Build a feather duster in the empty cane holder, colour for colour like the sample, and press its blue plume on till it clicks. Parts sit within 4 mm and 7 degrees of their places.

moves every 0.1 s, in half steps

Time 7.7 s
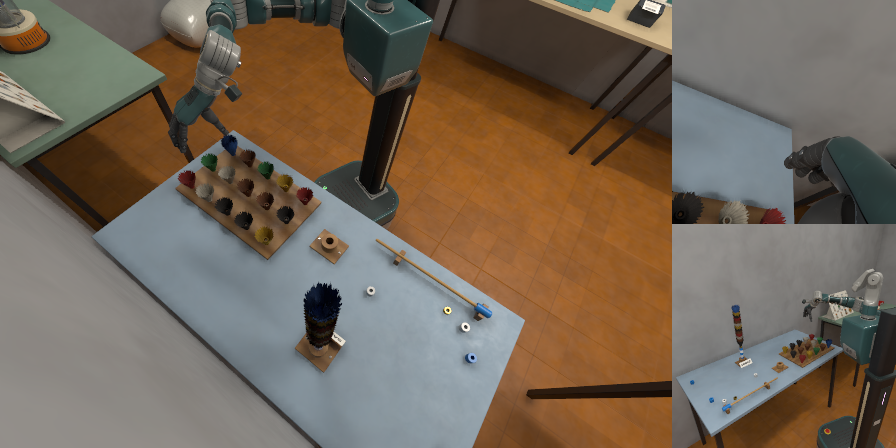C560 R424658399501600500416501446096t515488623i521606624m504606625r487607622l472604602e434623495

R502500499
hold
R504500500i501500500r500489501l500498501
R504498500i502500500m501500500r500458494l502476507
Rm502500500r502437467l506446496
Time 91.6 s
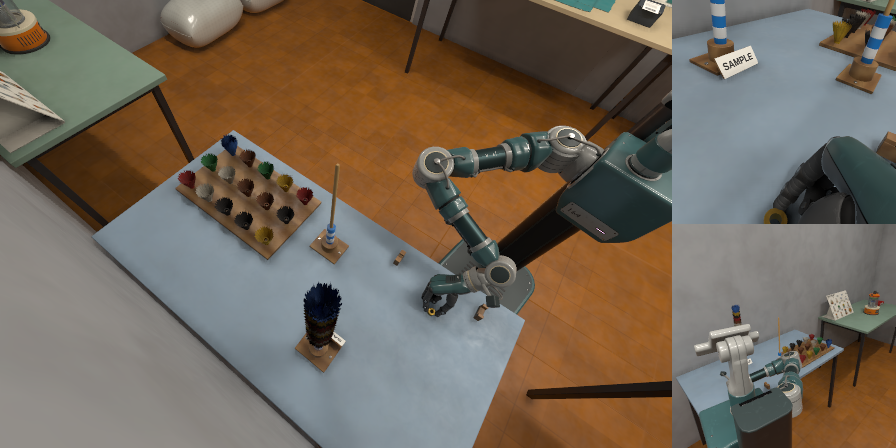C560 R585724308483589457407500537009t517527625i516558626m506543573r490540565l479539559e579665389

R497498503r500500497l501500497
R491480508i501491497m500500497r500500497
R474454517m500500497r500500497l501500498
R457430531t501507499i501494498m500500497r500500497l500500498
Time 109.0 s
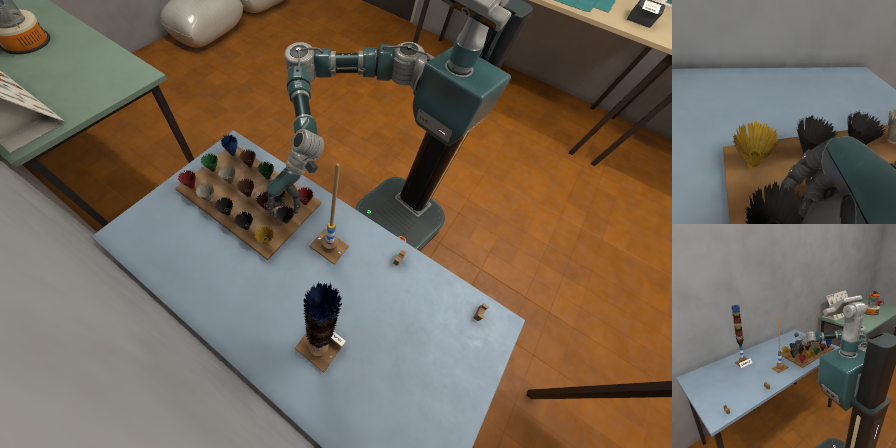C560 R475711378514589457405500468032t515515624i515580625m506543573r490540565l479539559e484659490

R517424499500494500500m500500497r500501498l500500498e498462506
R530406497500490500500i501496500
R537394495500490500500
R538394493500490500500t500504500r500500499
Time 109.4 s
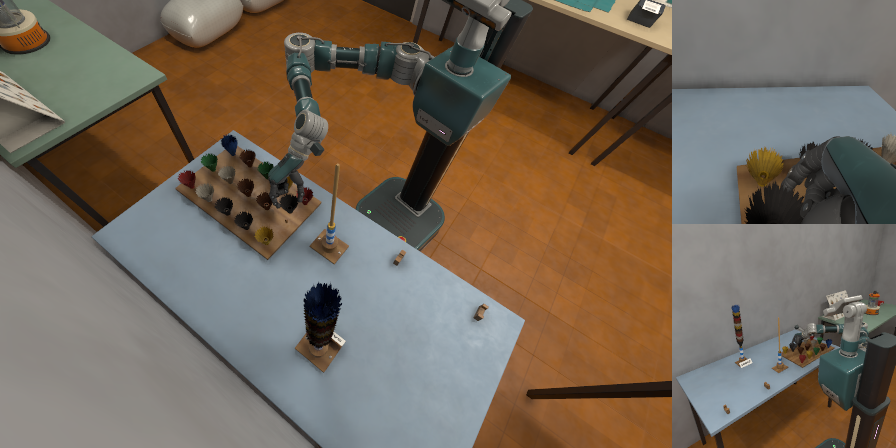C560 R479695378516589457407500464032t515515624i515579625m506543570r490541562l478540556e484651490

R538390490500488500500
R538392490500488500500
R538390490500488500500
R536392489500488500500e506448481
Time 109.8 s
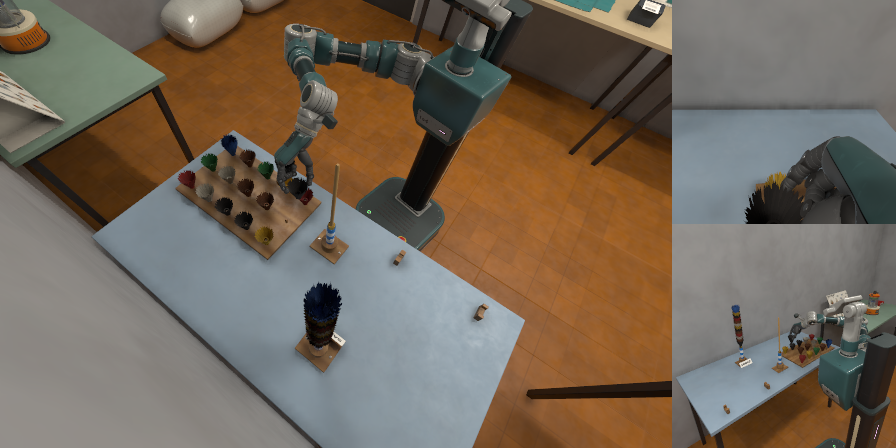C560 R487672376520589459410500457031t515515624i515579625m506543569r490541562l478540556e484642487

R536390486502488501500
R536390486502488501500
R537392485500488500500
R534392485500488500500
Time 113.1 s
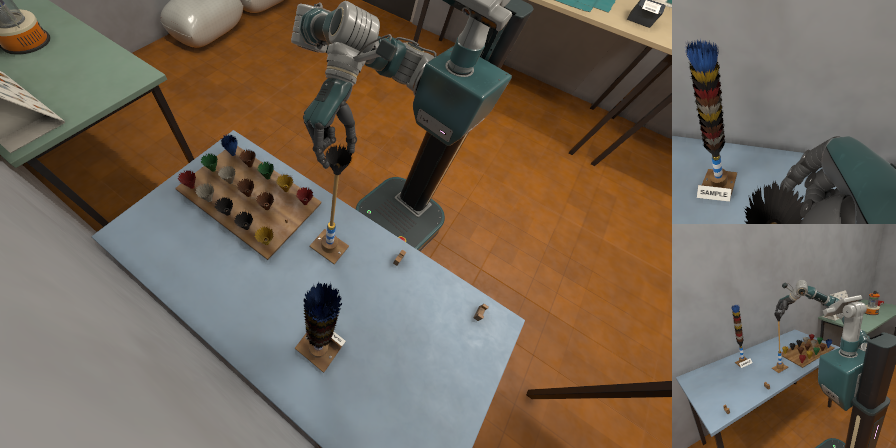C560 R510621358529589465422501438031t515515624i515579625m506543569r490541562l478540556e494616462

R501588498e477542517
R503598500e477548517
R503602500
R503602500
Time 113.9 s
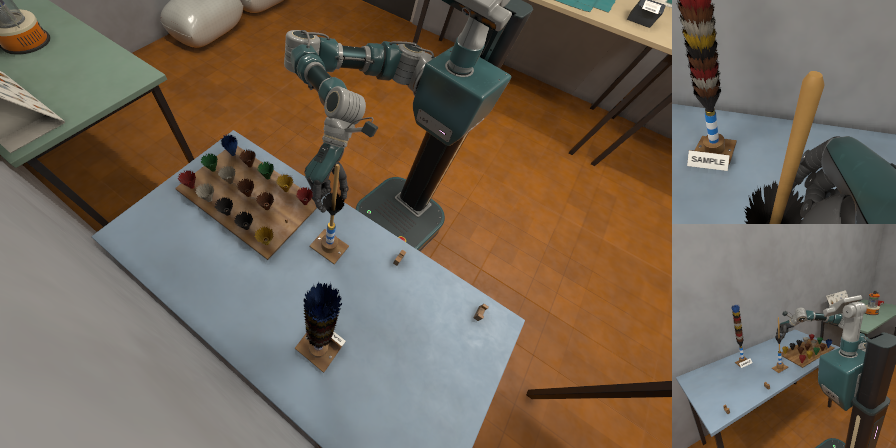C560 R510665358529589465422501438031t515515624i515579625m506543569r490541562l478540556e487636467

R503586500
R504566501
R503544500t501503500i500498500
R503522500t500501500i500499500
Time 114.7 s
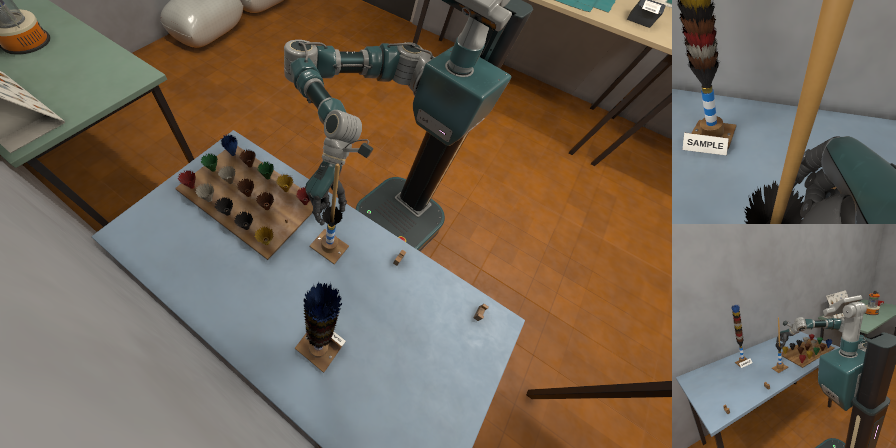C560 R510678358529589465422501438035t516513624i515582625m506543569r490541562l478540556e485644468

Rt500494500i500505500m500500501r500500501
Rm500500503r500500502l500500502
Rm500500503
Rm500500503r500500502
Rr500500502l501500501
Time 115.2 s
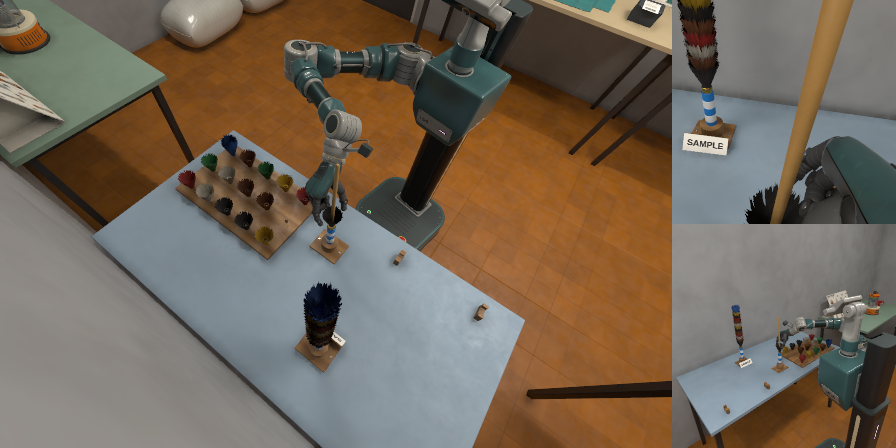C560 R510678358529589465422501438042t516508624i515586625m506543573r490541564l478540558e485644468

Rl501500501
Rr500499501
Rm500500501r500499501l500500501
hold
R500498503t500499500i500501500
R490494518
R474492533500502500500
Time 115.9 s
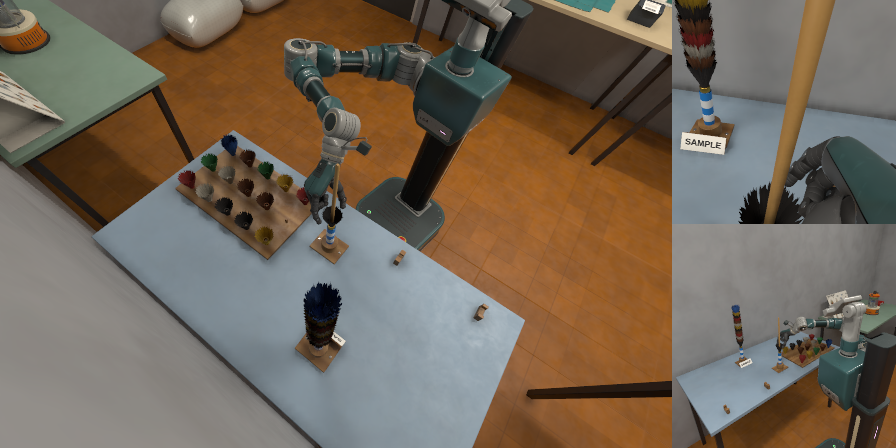C560 R508678360529589465422501438043t516507624i515587625m506543574r490540566l479540559e485644469

R451504547500508500500
R434524554500512500500e492508570
R421538556500516500500e493518574
R417542555499518502500e497524567
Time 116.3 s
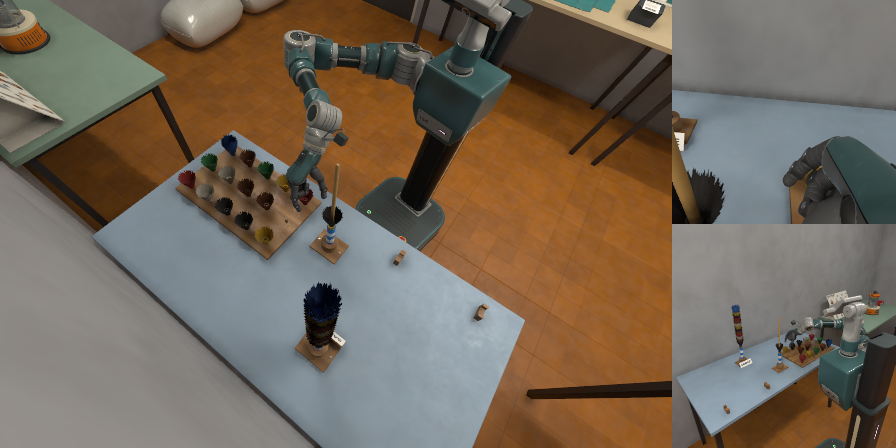C560 R494683371526589462416501446043t516507624i515587625m506543574r490540566l479540560e484646483

R418548554500518500500e500526564
R418550551500518500500
R417552547500518503500
R417552547500518503500
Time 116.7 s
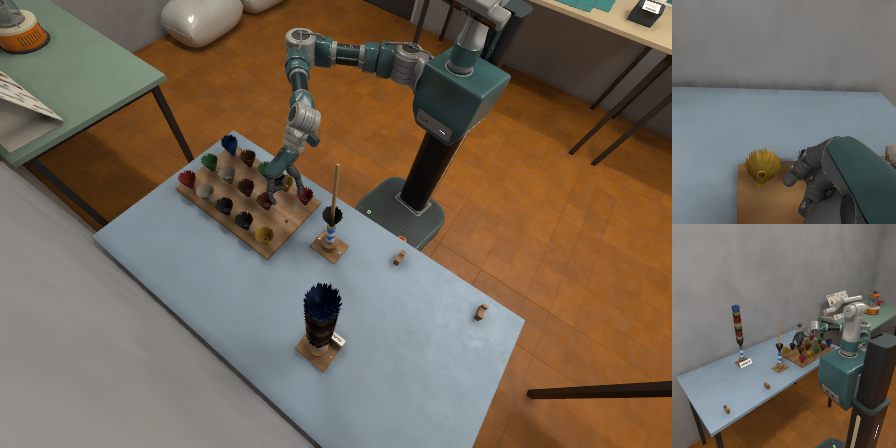C560 R476694382520589459410500457043t516507624i515587625m506543574r490540566l479540560e484651495

R419552544500518503500
R422550541500516500500
R437544532500514500500
R452532524499510502500
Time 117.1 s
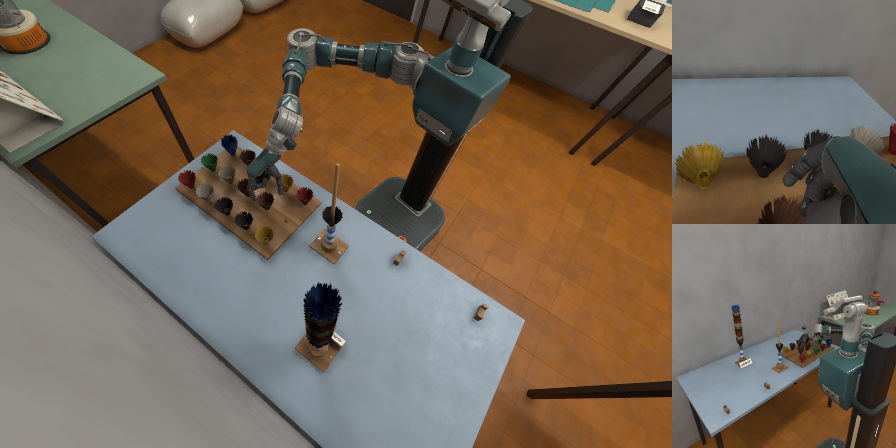C560 R461703389516589457406501466043t516507624i515587625m506543574r490540566l479540560e485655501

R475516513500506503500
hold
hold
R504498498500500500500
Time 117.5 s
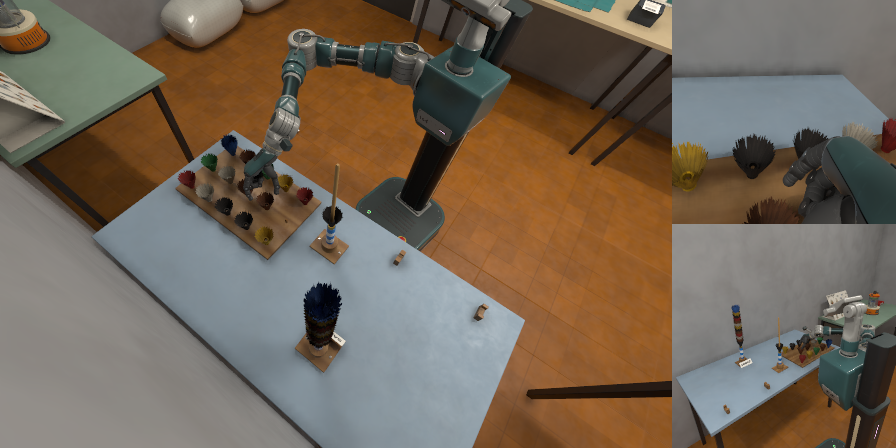C560 R458705391514589457405500468043t516507624i515587625m506543574r490540566l479540560e486656502

R503500500
R504510498
R507522498
R507530498
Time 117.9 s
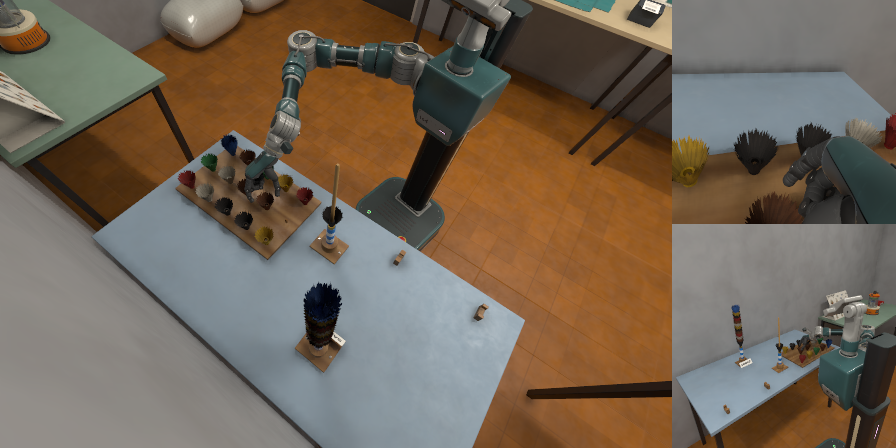C560 R459708391514589457405500468043t516507624i515587625m506543574r490540566l479540560e486657502

R504528498
R503516500
R503504500
hold
Rt500502500i500497500
Rt500508500i500495500
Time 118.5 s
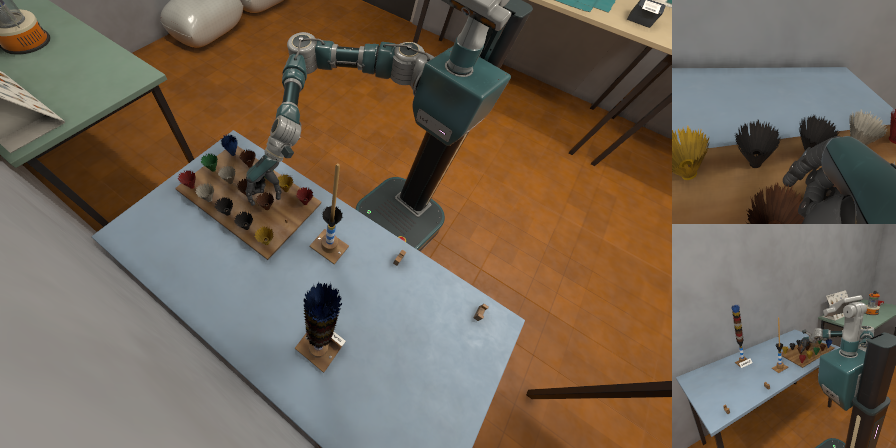C560 R459712391514589457405500468043t516507624i515586625m506543574r490540566l479540560e486659502

Rt500510500i500495500
Rt500504500i500495500
Rt500503500i500495500
Rt500499500i500499500
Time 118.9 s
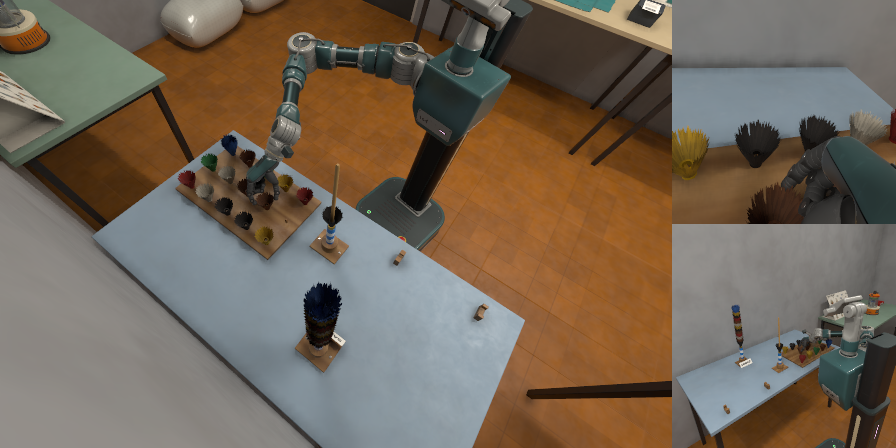C560 R459712391514589457405500468033t515514624i515580625m506543574r490540566l479540560e486659502

R502496501t500503500i500498500m500500498r500501498l500500499
R502478501t500504500i500497500m500500497l500500498e500488503
R504454498m500500497r500500497l500500497e499478502
R521430489500496500500i500496500m500500497r500500498e497470497
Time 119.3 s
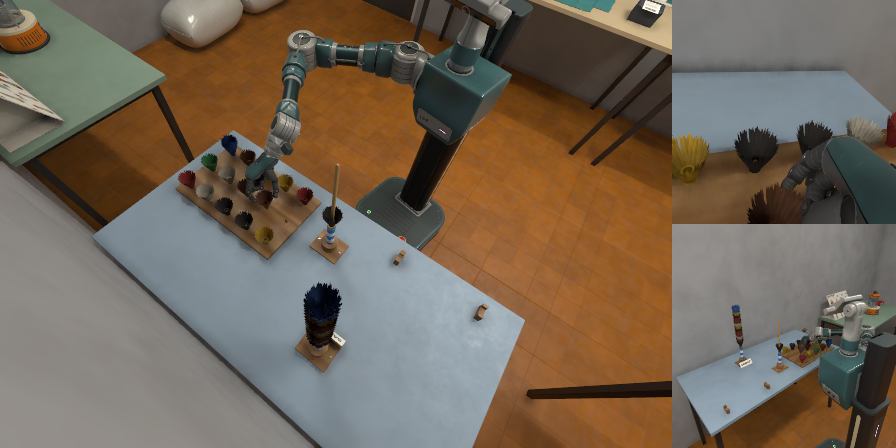C560 R458709391514589457405500468032t515514625i515580625m506543572r490541564l478540558e485656502

R537418482500492500500t500504500r500500498
R545406476500490500500
R548402476500490500500l501500499
R549402474500490500500
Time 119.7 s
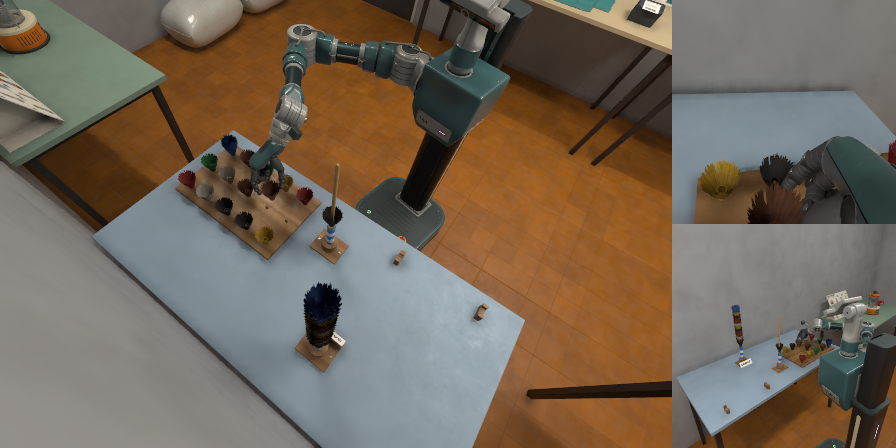C560 R467689386517589457407500462032t515515625i515580625m506543570r490540562l478540556e485650499

R549402474500490500500
R548402476500488500500
R549402474500488500500
R549402474500490500500
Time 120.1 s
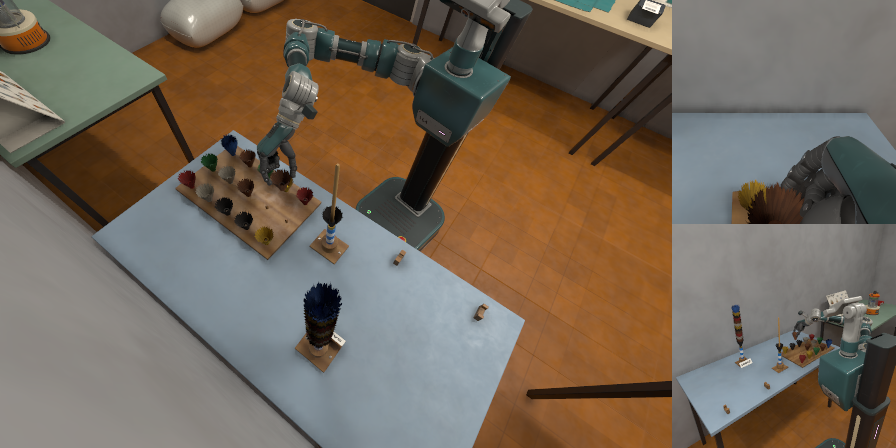C560 R477668381520589459411500455032t515515625i515580625m506543570r490540562l479540556e485642493

R549402474500490500500e503452463
R548402476500490500500e506450463
R548402476500490500500e509452460
R549404474500488500500e511454457
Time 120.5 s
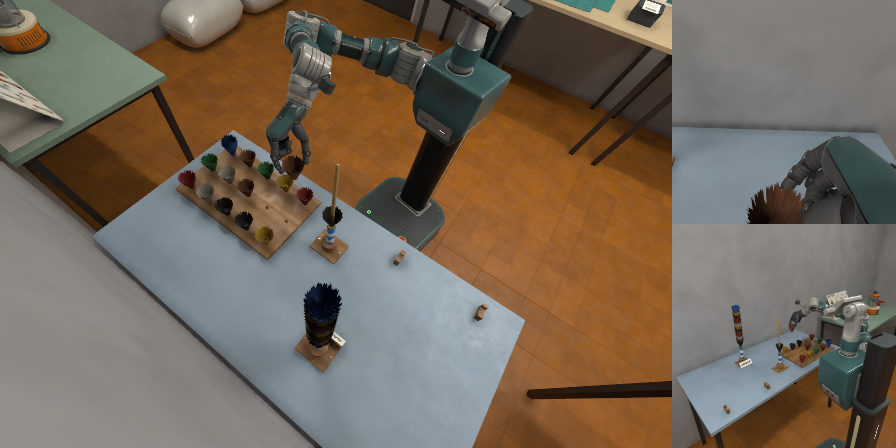C560 R486648375523589460414500449032t515515625i515580625m506543570r490540562l479540556e486632485

R549402474500488500500
R551402475500490500500
R550404477500490500500
R548408476500490500500
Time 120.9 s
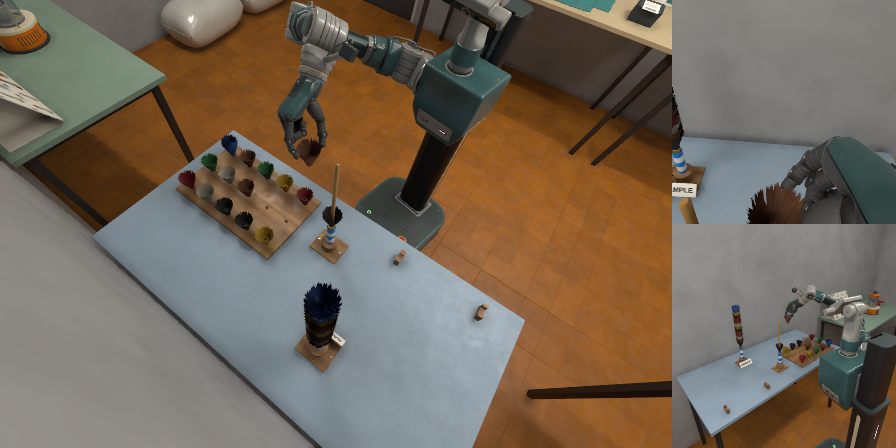C560 R496627370526589462418500442032t515515625i515580625m506543570r490540562l479540556e489622476

R544414477500492500500
R537430482500494500500
R529450488500494500500
R515476495
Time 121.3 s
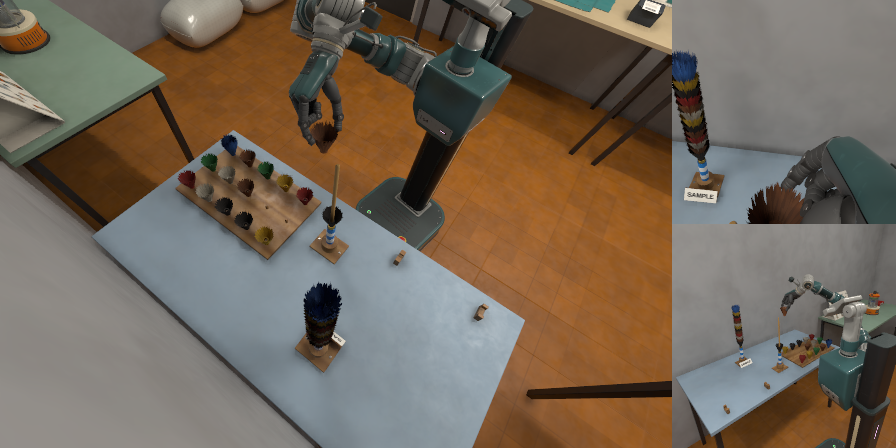C560 R504613366529589464422500438032t515515625i515580625m506543570r490540562l479540556e494614468

hold
R503500500
hold
hold
hold
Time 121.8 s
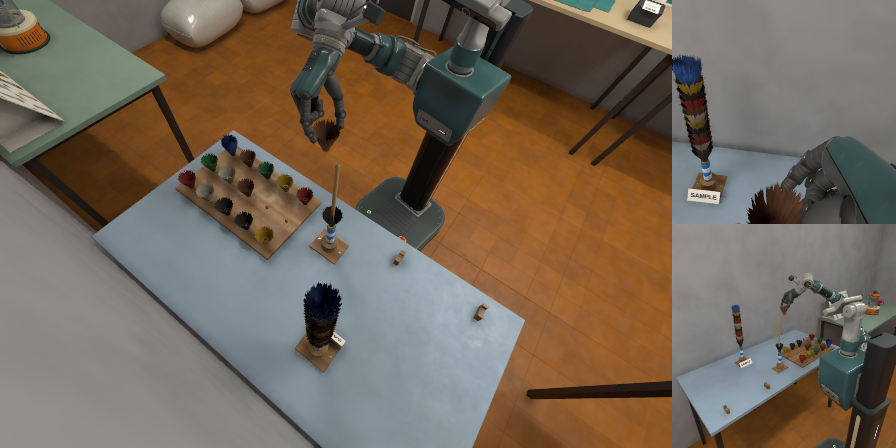C560 R504612366529589464422500438032t515515625i515580625m506543570r490540562l479540556e494613468

hold
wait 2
R520504480
R536508462
R541508459
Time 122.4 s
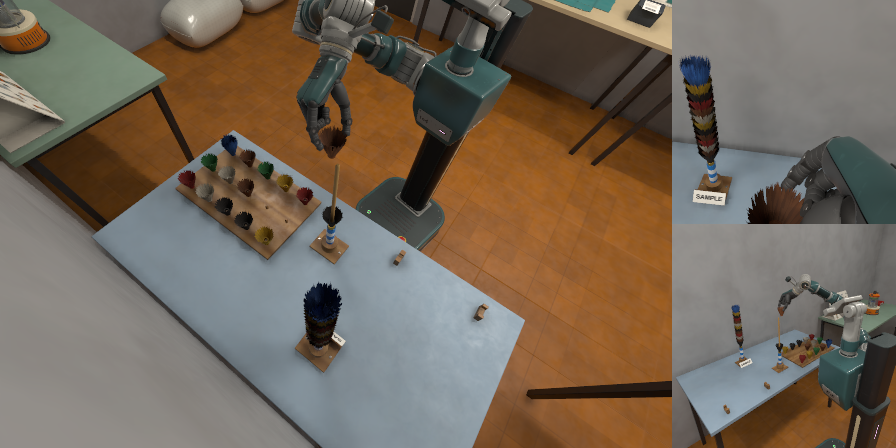C560 R508613361529589465422500438032t515515625i515580625m506543570r490540562l479540556e495612464

R531506471
R516504485
R505506494
R500508497
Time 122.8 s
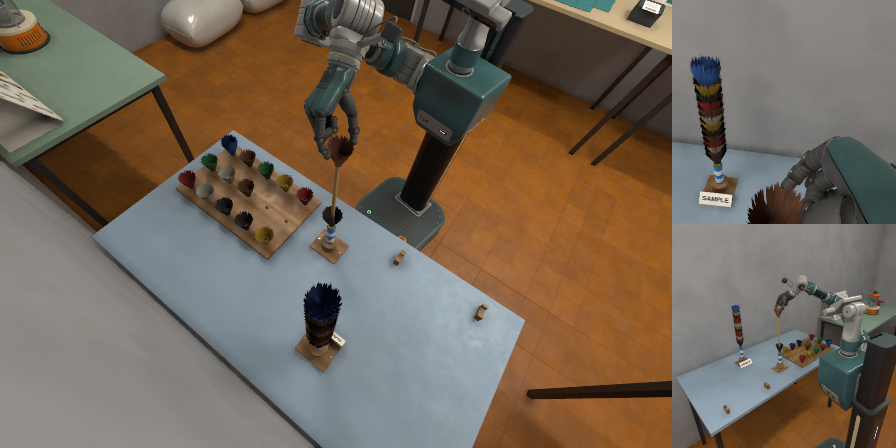C560 R511614358529589464422500438032t515515625i515580625m506543570r490540562l479540556e497612461

R501508498
R503508500
R503512500
R503532500
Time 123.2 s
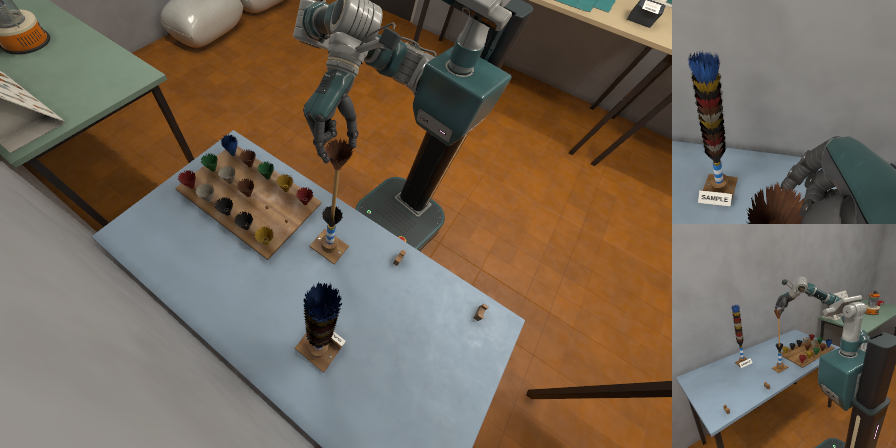C560 R510616358529589464422500438032t515515625i515580625m506543570r490540562l479540556e496613461

R503554500
R503580500
R503598500
R503608500e476546521
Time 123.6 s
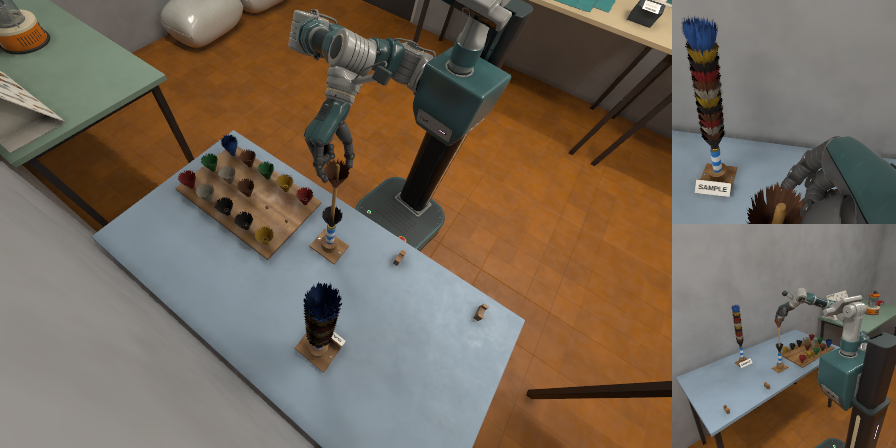C560 R510635358529589464422500438032t515515625i515580625m506543570r490540562l479540556e492621464

R503610500
R504610501
R504612501
R503606500
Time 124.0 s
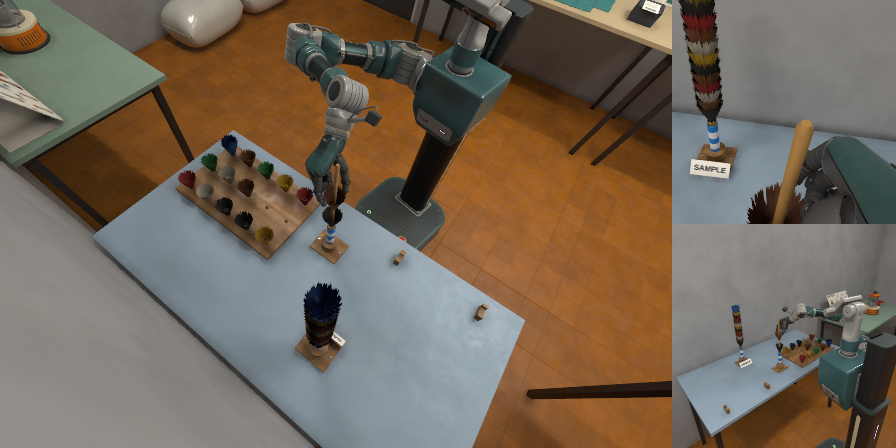C560 R510658358529589464422500438032t515515625i515580625m506543570r490540562l479540556e488631467

R503598500
R503576500
R503552500t500503500i501497500
R502524501t500501500i500499500
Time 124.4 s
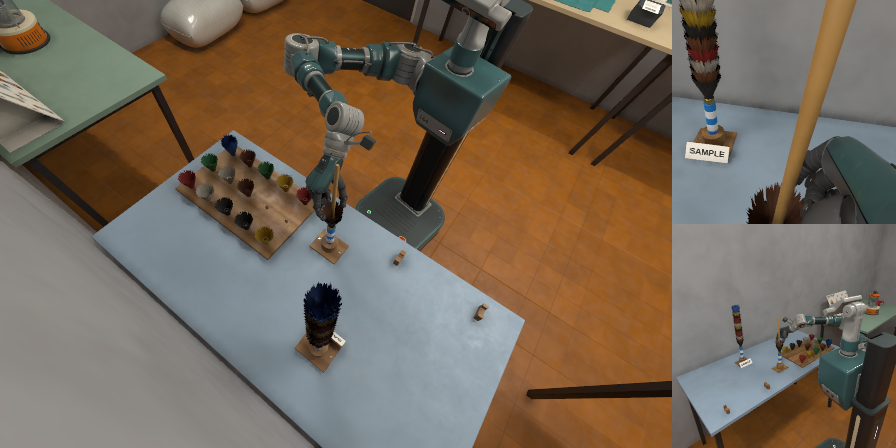C560 R510673358529589464422500438032t515515625i515580626m506543570r490540562l479540556e486639468

R503508500t500499500i500501500
Rt500499500i500501500
Rt500498500i500502500
Rt500497500i500503500
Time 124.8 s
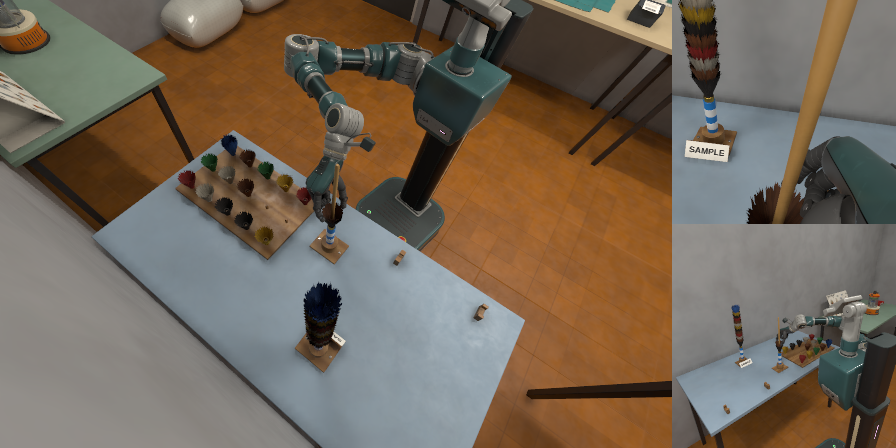C560 R510673358529589464422500438034t515513625i515582626m506543570r490540562l479540556e486640468

Rt500494500i500505500m500500501r500500501l500500501
Rm500500502r500500502l500500502
Rm500500503
Rm500500503r500500502l500500502
Rr500500502
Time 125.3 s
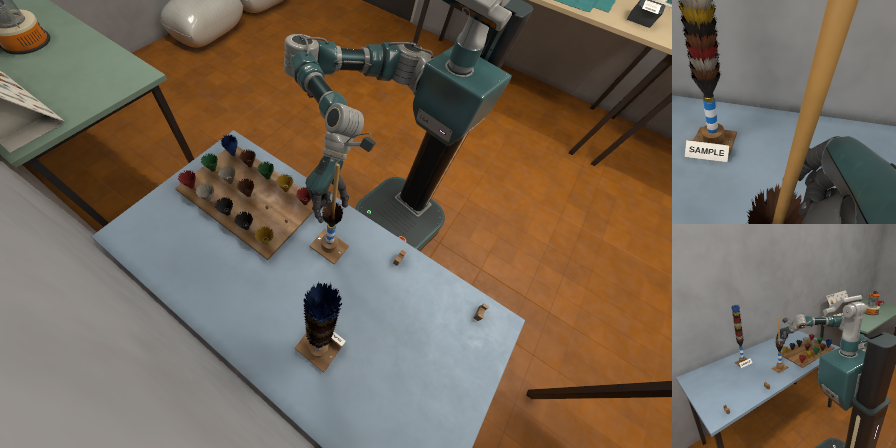C560 R510673358529589464422500438042t515507625i515586626m506543573r490540564l479539558e486640468

Rr500500502
Rl500500501
Rm500500501
hold
R500498503t500499500i500501500
R487494518
R470490535499504502500
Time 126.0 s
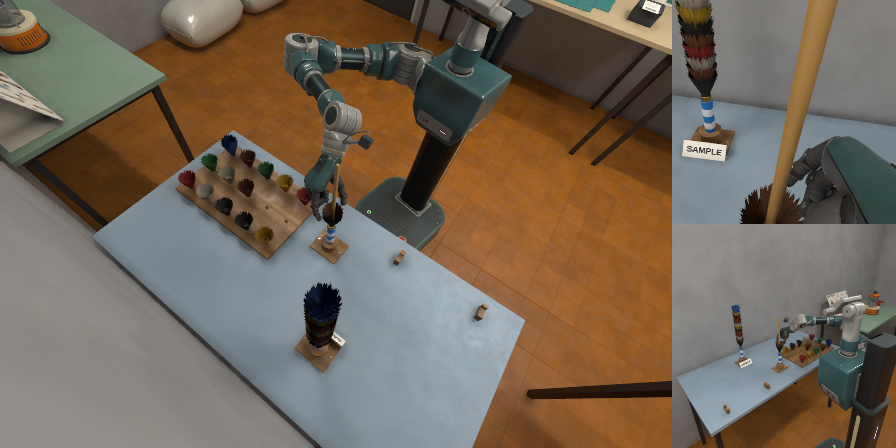C560 R509673359529589465422500438044t515507625i515587626m506543574r490540566l478539559e486640469

R445496550499514502500
R424508559500524500500
R412518564501530498500e495508570
R408522566502530501500
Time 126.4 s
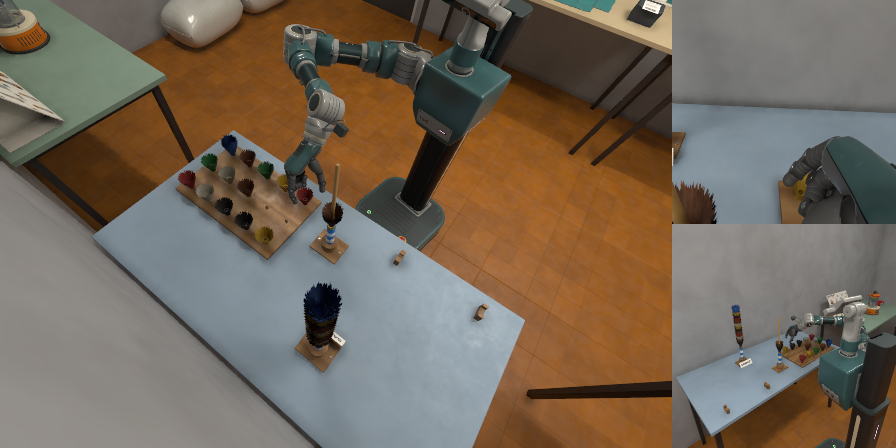C560 R492675372522589460412500453044t515506625i515587626m506543574r490540566l478539559e484641483

R408522566502530501500
R408526566500532500500
R408526563500532500500
R409528561500530500500
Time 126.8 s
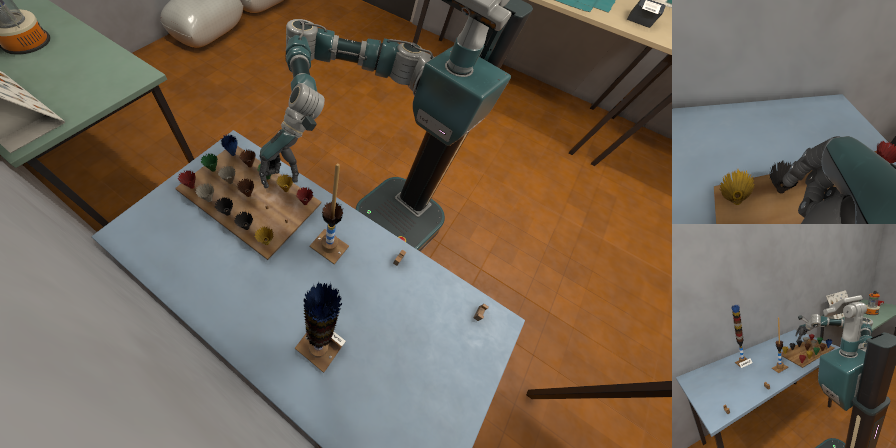C560 R471680386513589456404500473044t515506625i515587626m506543574r490540566l478539559e485645496

R409530561502530501500
R409532561502532501500e507508541
R412536561500532500500
R410538560499530502500
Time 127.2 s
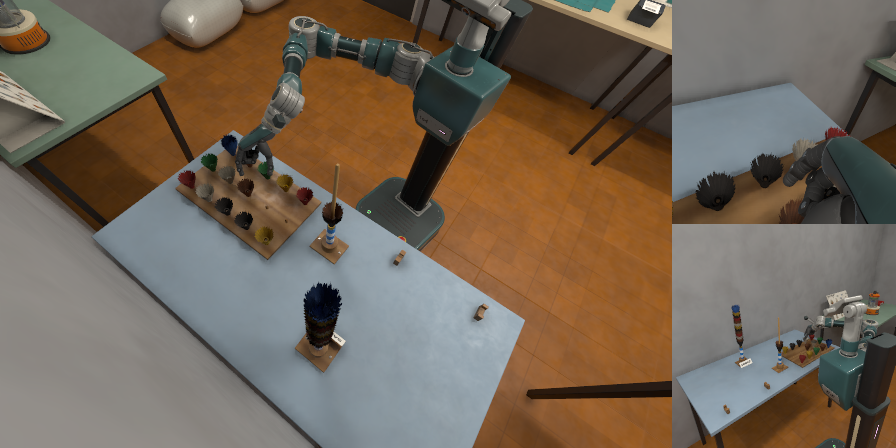C560 R452687399503589454400501495044t515506625i515587626m506543574r490540566l478539559e486647504

R412544558502530501500
R413546557502532501500
R417550555500532500500
R422554549499530502500
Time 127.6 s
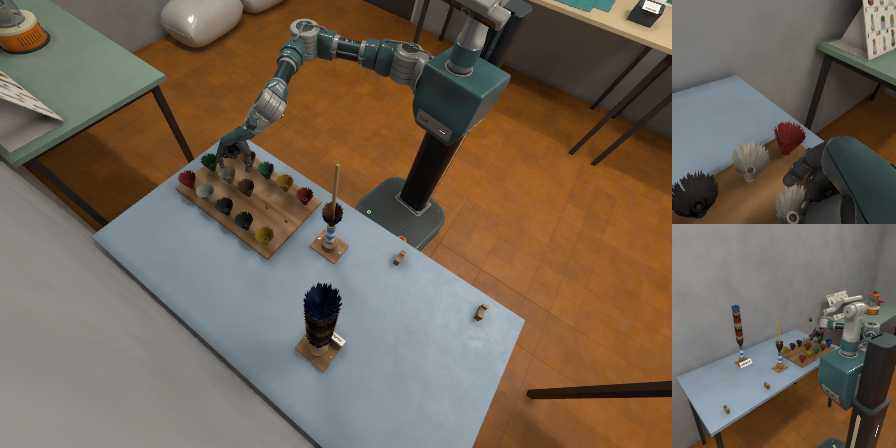C560 R433698411492589455402501518044t515506625i515587626m506543574r490540566l478539559e487651508

R439550537499524502500
R458540524502518501500
R480522514502510501500
R496506505
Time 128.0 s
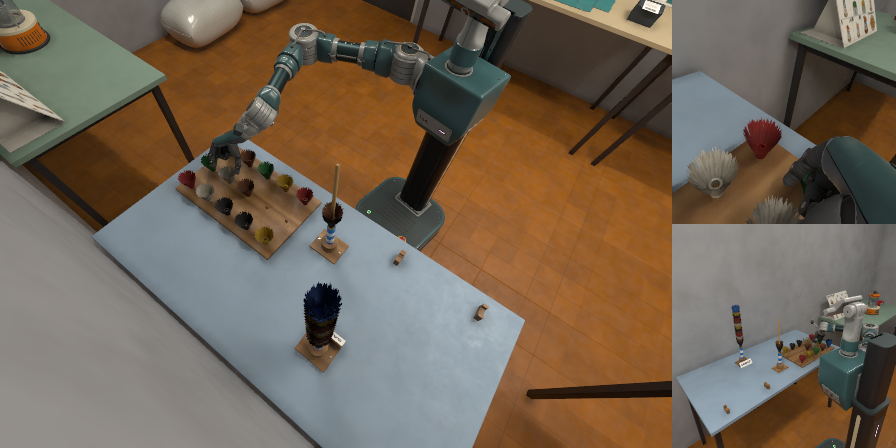C560 R424705416487589457404500528044t515506625i515587626m506543574r490540566l478539559e487654507

hold
hold
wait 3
R500496500
hold
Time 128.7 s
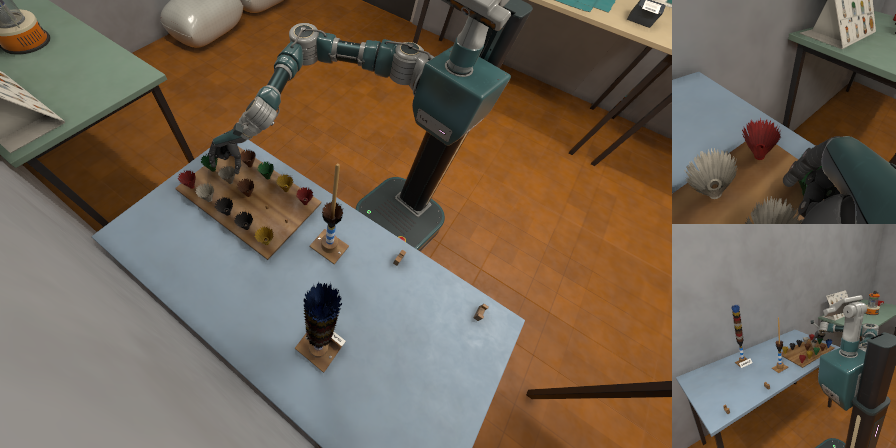C560 R424705416487589457404500528044t515506625i515587626m506543574r490540566l478539559e487654507

hold
hold
R506512500
R507524501
R507530501
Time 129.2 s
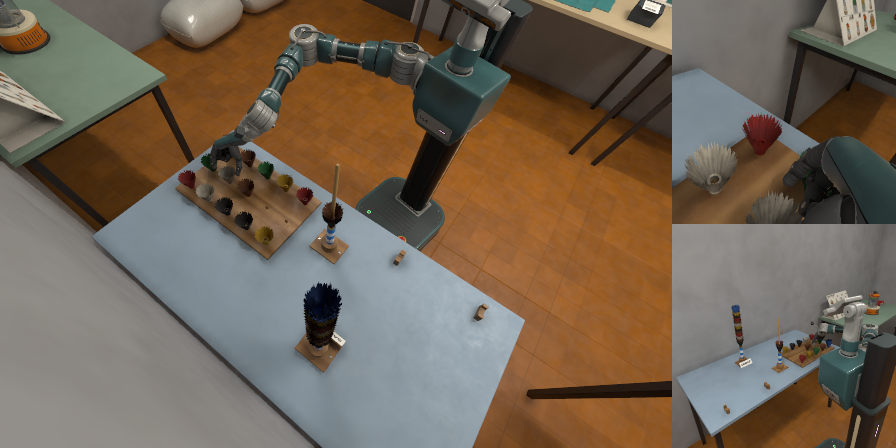C560 R425708416487589457404500528044t515506625i515587626m506543574r490540566l478539559e487655507

R504526501
R503518500
hold
hold
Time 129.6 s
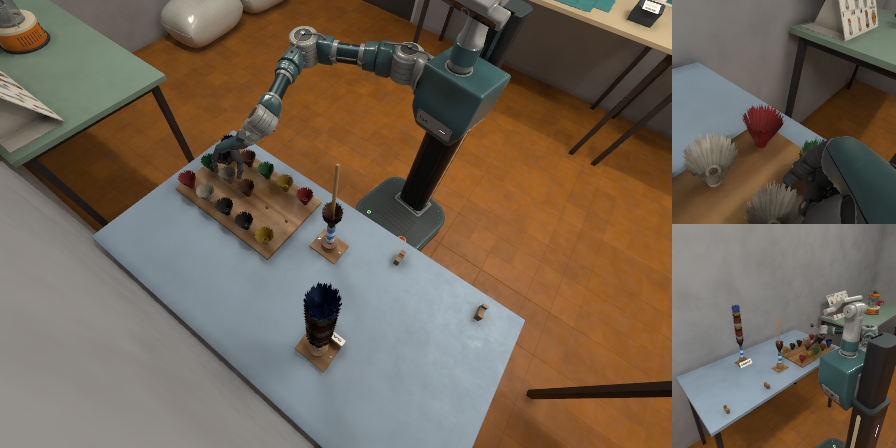C560 R425712416487589457404500528044t515506625i515587626m506543574r490540566l478539559e487656506

Ri500498500
Rt500506500i500492500
Rt500510500i500490500
Ri500496500
Rt500498500i500498500
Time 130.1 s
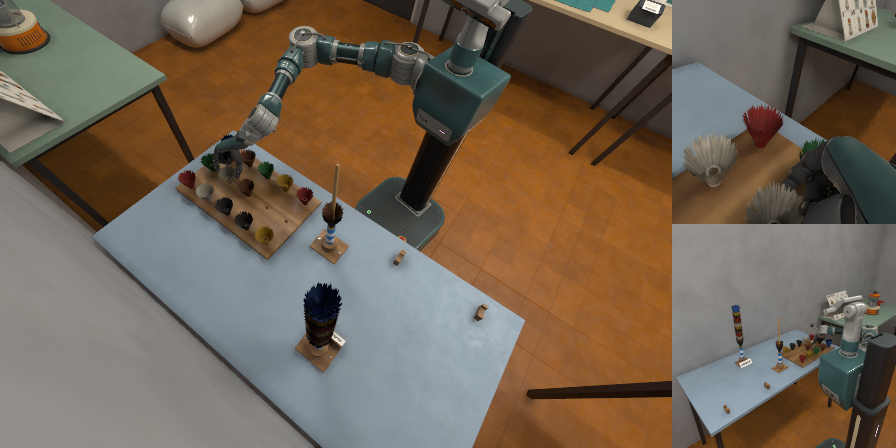C560 R425712416487589457404500528033t515514625i515580626m506543574r490540566l478539559e487656506

Rt500499500i501496500m500500498r500500499l501500499
R503494500m500500497r500500497l501500498
R503476500t500503499i500496499m500500497l500500497e500486503
R506452500t500504499i500496499m500500497r500500498
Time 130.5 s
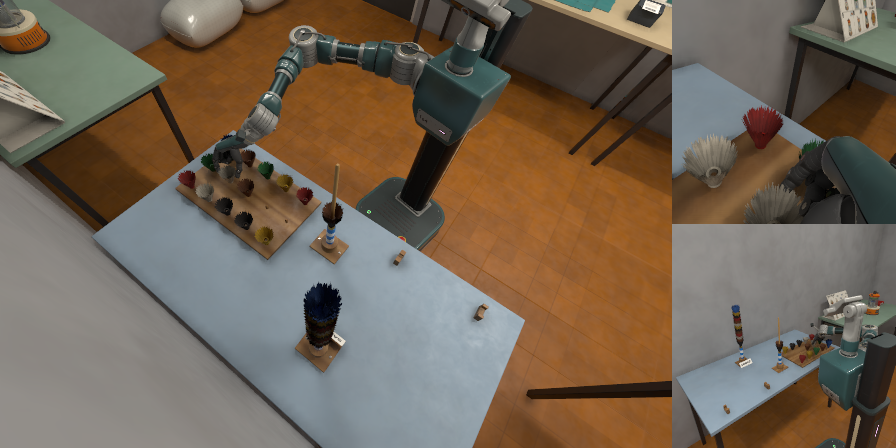C560 R425710416487589457404500528034t515512625i515577625m506543572r490540563l479540557e487655507

R518428492500492500500r499501498
R531412482500482500500
R546406471500478500500
R556408467500476500500
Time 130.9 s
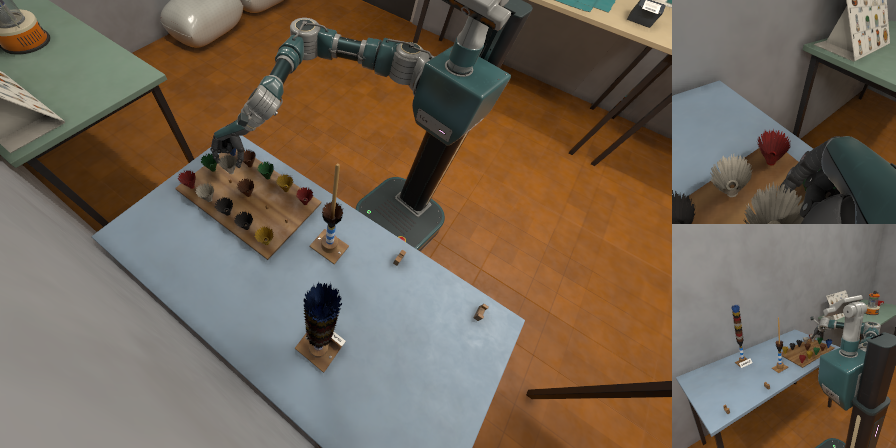C560 R431693413491589455402500519033t515512624i515577625m506543570r490541562l478539556e487650509

R563412462500476500500
R565416459500476500500
R569418457500476500500
R569418457500476500500e497468479
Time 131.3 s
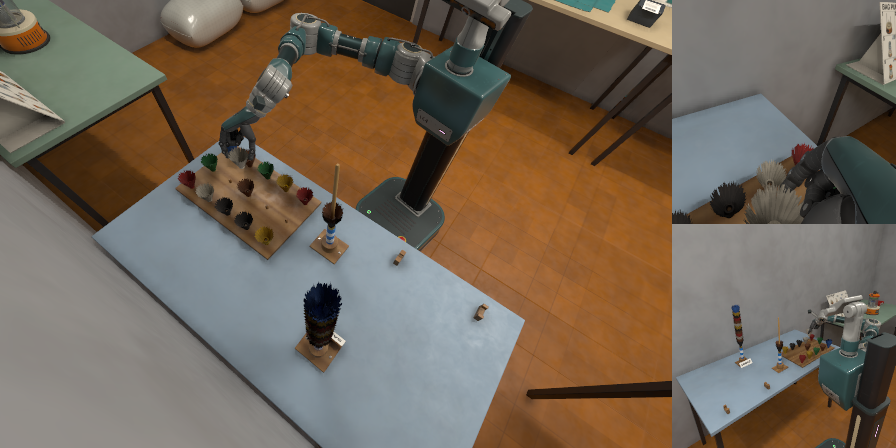C560 R442678405498589454400500504033t515512624i515577625m506543570r490541562l478539556e487645507

R569420457500478500500
R571422456500476500500
R571424456500476500500
R572424457500476500500
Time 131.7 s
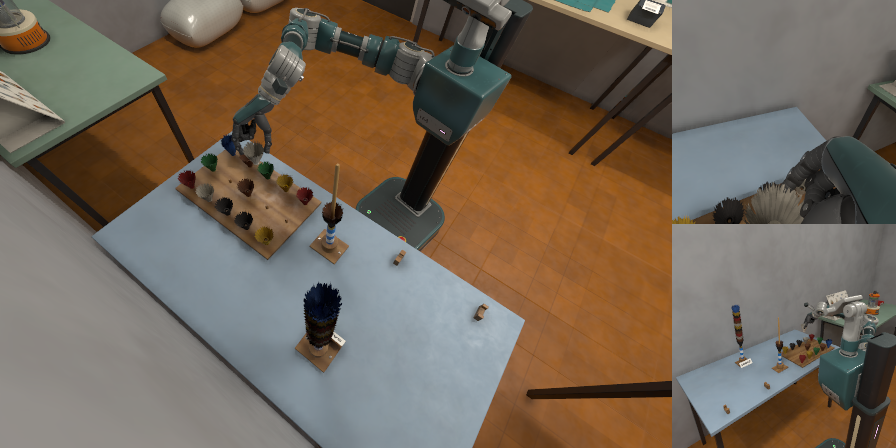C560 R458659395507589455401500485033t515512624i515577625m506543570r490541562l478539556e486638501

R574424456500476500500
R574424456500476500500
R572424454501478498500
R572424454500478500500e507460453
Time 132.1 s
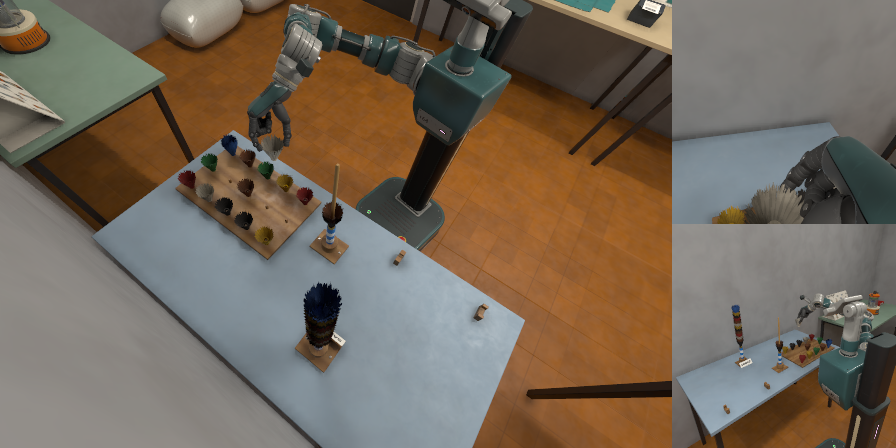C560 R473643385514589457405500468033t515512624i515577625m506543570r490541562l478539556e486631492

R575426454500476500500e510458455
R575424457500476500500
R574424456500476500500
R572428454500478500500
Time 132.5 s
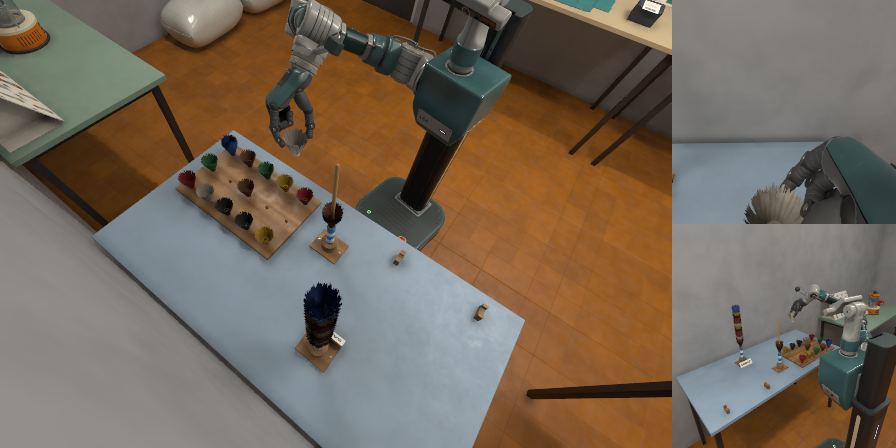C560 R487630377520589460411500454033t515512624i515577625m506543570r490541562l478539556e489622481

R571428456498478499500
R568432459498478499500
R555444468499482502500
R538462478499488502500
